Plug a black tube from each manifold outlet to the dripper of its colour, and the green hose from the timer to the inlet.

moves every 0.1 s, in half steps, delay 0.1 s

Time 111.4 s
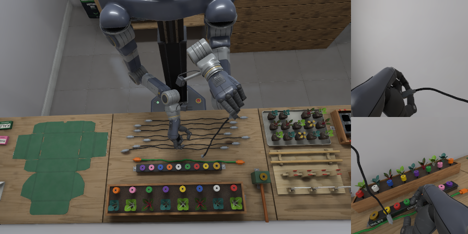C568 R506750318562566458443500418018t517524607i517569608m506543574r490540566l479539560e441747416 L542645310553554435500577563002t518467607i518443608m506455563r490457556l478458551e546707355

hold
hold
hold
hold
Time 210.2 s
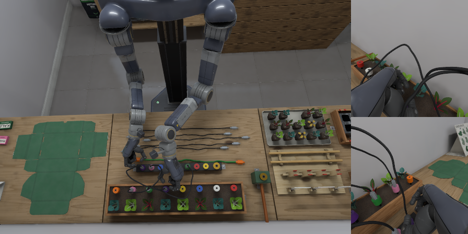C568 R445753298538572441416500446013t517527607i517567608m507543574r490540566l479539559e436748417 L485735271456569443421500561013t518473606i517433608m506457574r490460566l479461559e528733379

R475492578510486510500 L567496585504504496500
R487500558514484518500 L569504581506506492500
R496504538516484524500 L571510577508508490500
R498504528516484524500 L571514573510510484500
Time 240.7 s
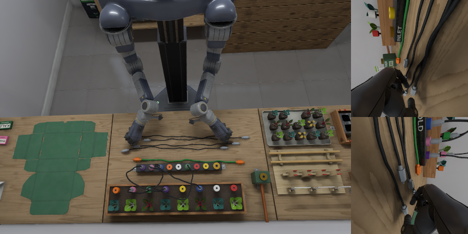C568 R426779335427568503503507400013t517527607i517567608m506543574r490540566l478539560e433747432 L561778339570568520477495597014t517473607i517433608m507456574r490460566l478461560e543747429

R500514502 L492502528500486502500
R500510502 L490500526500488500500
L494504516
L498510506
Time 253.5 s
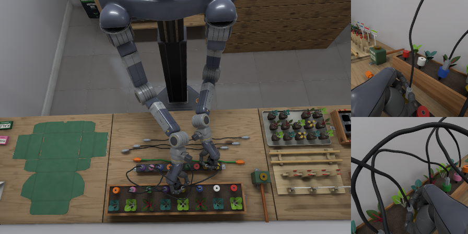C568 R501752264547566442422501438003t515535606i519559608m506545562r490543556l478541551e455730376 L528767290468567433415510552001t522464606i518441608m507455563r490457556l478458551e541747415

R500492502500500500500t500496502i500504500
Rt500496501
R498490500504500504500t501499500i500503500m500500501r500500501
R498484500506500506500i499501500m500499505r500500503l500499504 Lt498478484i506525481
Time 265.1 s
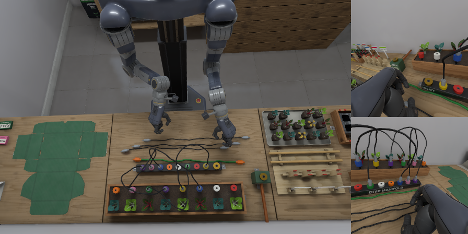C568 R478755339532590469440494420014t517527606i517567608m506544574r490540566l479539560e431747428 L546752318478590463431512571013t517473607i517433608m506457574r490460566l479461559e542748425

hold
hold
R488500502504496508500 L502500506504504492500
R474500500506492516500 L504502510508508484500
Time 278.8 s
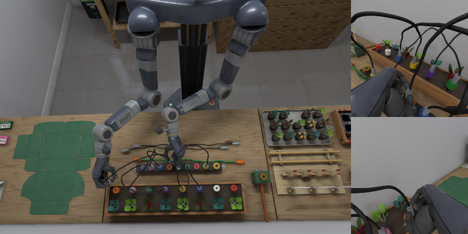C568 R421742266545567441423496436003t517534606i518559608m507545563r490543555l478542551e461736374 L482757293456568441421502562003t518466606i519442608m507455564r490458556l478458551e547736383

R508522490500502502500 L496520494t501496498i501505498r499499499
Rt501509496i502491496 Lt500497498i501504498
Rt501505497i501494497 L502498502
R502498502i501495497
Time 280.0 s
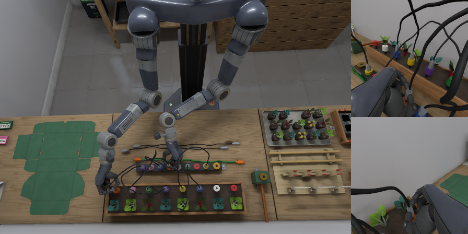C568 R422747263544568441422497437003t517534606i518559608m507545563r490543555l478542551e461735373 L481762291458569441421503561003t518467606i519442608m507455563r489457556l478458551e546735382

R502508500502500500500 L504510502500500498500
R502508502 L502508502
R502506502 L502508502
R502508504 L502508502
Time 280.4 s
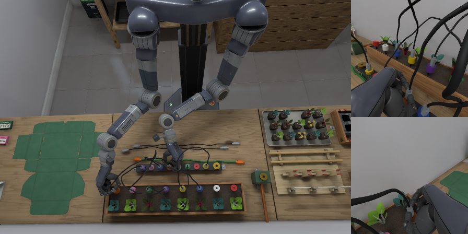C568 R422750263545569443422499437003t517534606i518559608m507545563r490543555l478542551e461735373 L482765290460571442421505561003t518467606i519442608m507455563r489457556l478458551e545734381

R502506502 L502508502
hold
R502504502m500500501r500500501l500499501 Lt500496498i501505498
Rt501507497i501494497 Lt500494497i501507497
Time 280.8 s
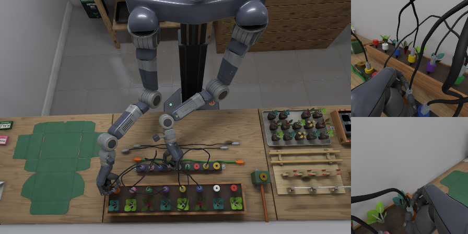C568 R422751263545569443422499437003t517534606i518558608m507545563r490543555l478542551e461735373 L481766290460570442421505561003t519467606i519442607m507455563r489457556l478458551e545734381

Rt501508496i501493496 Lt500493496i501508496
Rt501511495i502490495 Lt500489495i502511494
Rt502519489i503483489m500500501r500500501 Lt501482490i503518489m500500501r500500501
R504502502t503526483i505477483l501500500 L502504502t502476485i505522484
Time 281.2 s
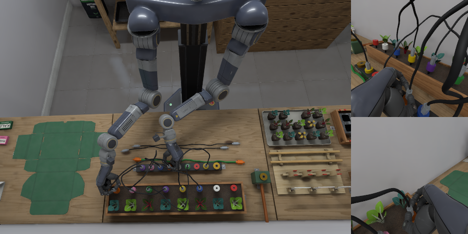C568 R422751263545569443422499437003t518534606i519558608m507545564r490543556l478541552e461735373 L481766290460570442421505561003t519467606i520442607m507455563r489457556l478458551e545734381

R504502502502500502500m500500499r500501500 Lt502476484i504522483
Rt503526482 L502504502498500500500t502474483i504524483r500500499
Rr500500499 L502504504m500500499
R504504502 L502506504
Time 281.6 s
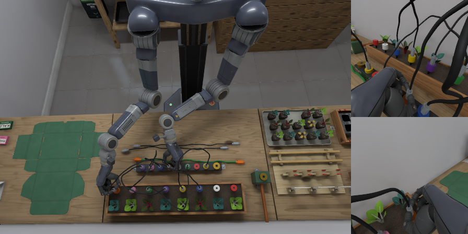C568 R422751263544570443422499438003t518534607i519559608m507545563r490543557l478541552e461735373 L481766290460570441421506561003t519467607i519442608m507455564r490457556l478458551e545734381

R504508502 L502510504
R504514502 L502514504
R504518502 L504520504
R502522502 L504524504502500500500
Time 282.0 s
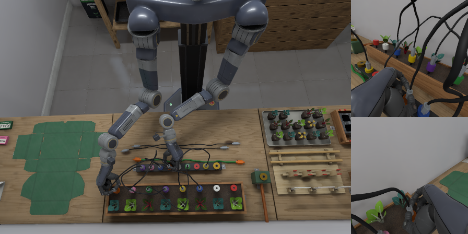C568 R422751263544569443422498438002t518534607i519559608m507545563r490543556l478541551e461735373 L481766291460569440421506561002t519466607i519442608m507455563r490457556l478458551e545735382

hold
R504518502
hold
Li505524481
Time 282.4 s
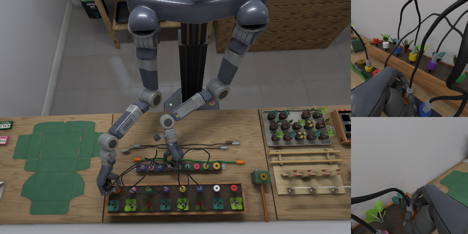C568 R422752263544569443422498438002t518534607i519559608m507545563r490543556l478541551e461735373 L482768291459570441421506561002t519466607i519442609m507455563r490457556l478458551e545735382

hold
hold
hold
hold
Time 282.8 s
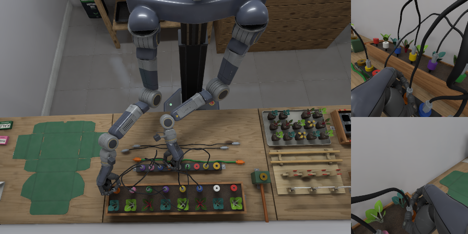C568 R422752263544569443422498438002t518534607i519559608m507545563r490543556l478541551e461735373 L482768291459570441421506561002t519466607i519442609m507455563r490457556l478458551e545735382

R504510502t502520487i503481488 L500506500t501480487i504520486
R502504502t501507497i501493497 L500502500t500493496i501508496
R502502500t500499500i500501500 L502500500t500501500i500499500
R502498500t500498500i500502500 L502500502t500502500i500498500
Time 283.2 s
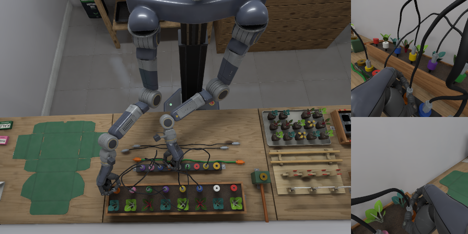C568 R422752263544570443422499438002t519534607i519559608m507545563r490543556l478541551e461735373 L482768291460570441421506561002t519466607i518442609m507455563r490457556l478458551e545735382

R504498502t500496500i500504500 L500500502t500504501i500496500
R504496502 L500498502t500504500i500496500
R504488502i499503500m500500501r500500501 L500484500502500504500
R504478502502500500500t499500500m500499505r500498504l500499504 L502474500504500506500t499500500i499498500m500501504r500501504l501502502
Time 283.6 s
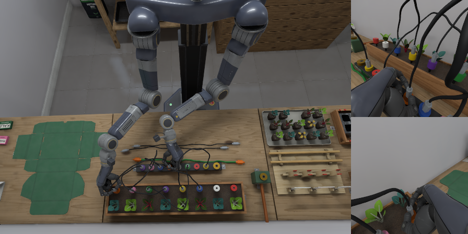C568 R422752263544570444422499437008t519530607i519562608m507545563r490543556l478541551e461735373 L481768291459570441421505561009t519470607i518438608m507455563r490457556l478458551e545735382

R504476502m500499506r500499504l500499503 L504472500504500506500m500502507l501503503
R502480500m500500506r500497504 L504476502502500506500t498499500m500502508r500502507l500502505
Rm500500506r500498504l501498503 L502484502i500500499m500500506
R502496502m500500505l501498503 Lm500499505r500499503l500500502
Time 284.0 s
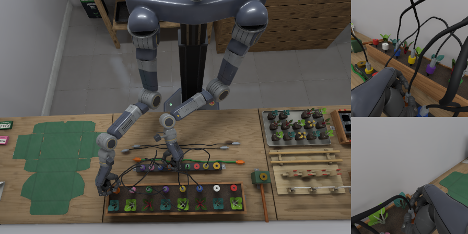C568 R422748263544570444422500437008t518530607i518564608m507544569r490540561l478540555e461734372 L482762291456570443421500561008t518470607i518436608m507458570r490459562l478461555e546735382

Rl501499503 Lr500500502l501500502
Rr500500502 Lr500500502
Rm500500501l500500502 Lr500501502l501500502
Ll500500502
Rr500501501l500500501
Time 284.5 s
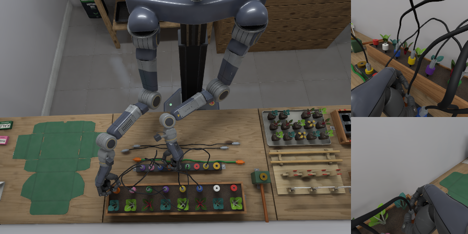C568 R422748263544570445422500437008t518530607i518564608m507544574r490539565l479538559e461734372 L482762290456570443421500561008t517470607i518436608m507456574r490459565l479461559e546735382

R504498502 L504500502r500500501
hold
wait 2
Rt500505500i500495500 Lt500495499i501505500
R500498504 L502498504
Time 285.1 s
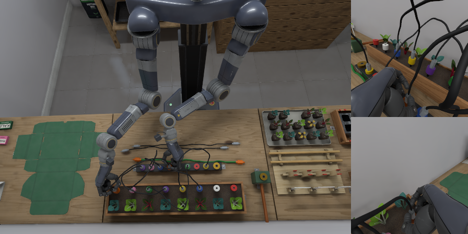C568 R423748263544570445422500437008t518531607i518563608m507544574r490540566l479539559e461734372 L482762290456570443421500561008t517470607i518437608m507456574r490459566l478461559e546735382

R498498504i500495500 L502498506t500496500i500505500
R498498504 Lt500498500i500503500
R500500504 L500502504
R502504502t499499500 L502506502t500498500
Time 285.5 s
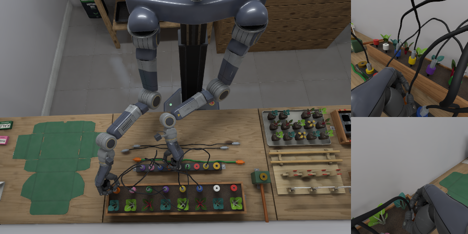C568 R422748263544570445422500437000t518536607i518558608m507544574r490540566l479539559e461734372 L482762291456570443421500561000t517465606i518442608m507456574r490459566l478461559e546735382

R502508502t500501498i501495498m500500499r500500499 L502508502t501499498i501504498r500500499
R502510504t501507496i502491495m500500497r500500497l500501498 L502510502t500499500i500500501r500501500
R502510504t501508496i502491495l501500497 L502510502502500500500t500499499i501503499r500500499
R502508502502500500500i501492496m500500497r500500497l501501497 Lt500494498i501506497m500500497r500500497l501499498
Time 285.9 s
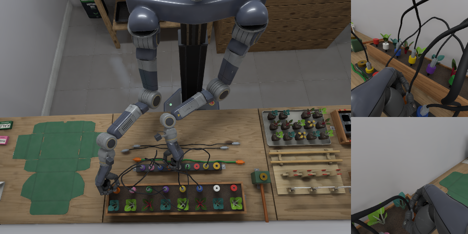C568 R422749263544570444422499437000t519536605i519556607m507544572r490540563l479539557e461735372 L482763291456569443421500561000t518464605i519444607m507456574r490460566l478461559e546735382

Rt500506497i501493497m500500497r500500497l501501497 L502508502t500492496i501508496
Rm500500497r500500497 L502508502t500493497m500500497r500500497l501499497
R502510502t500505498i501494498m500500497r500500497l500500498 Lt500494497i501507497m500500497r500500497
R502514502t499504498i500495498m500500497r500500497l500500498 L502516502t500495498i501506498m500500497l500500498
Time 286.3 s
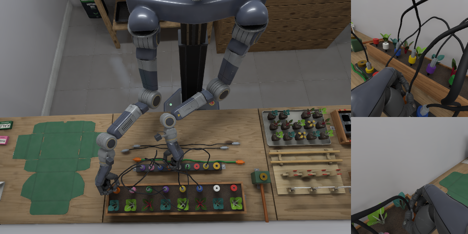C568 R422749263544570444422499438000t519535605i519555607m507544568r491540560l479540554e461734372 L482763291456569443421500561000t518464605i519444607m507456570r490460562l479460556e546735382

R504520502502500500500t499504499m500500497l500500498 L502522502m500500497r500500497l500500498
R504526502t499503499i500496499m500500497r499501498l500501498 L502528502502500500500m500500497l500500498
R504532500i500497499m500501498 L500532502i501505498m500500497r500499497l500499498
R504536500r499502500l500501500 L500536502m500500497l500499498
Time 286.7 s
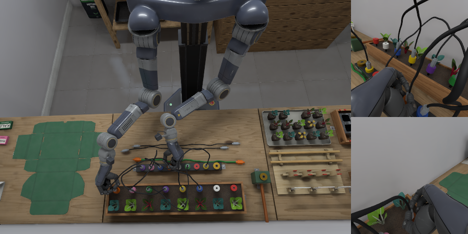C568 R422749263544570443422498438000t519535605i519555607m507544565r490540558l479540552e461734372 L482763291455568442421500561000t519464605i519444606m507456567r490460560l479460554e546735382

R504538500 L500538502t499493497i501506498m500500497r500499498l500499498
Rt499505499i501495499 Lt499491497i501508498m500499498r500499498l500499498
Rt499507498i501494499r500501499l500500499 L502536500t499489496i501509498
R504536500i501493498m500500499 Lt499488495i501510497m500499499r500499499
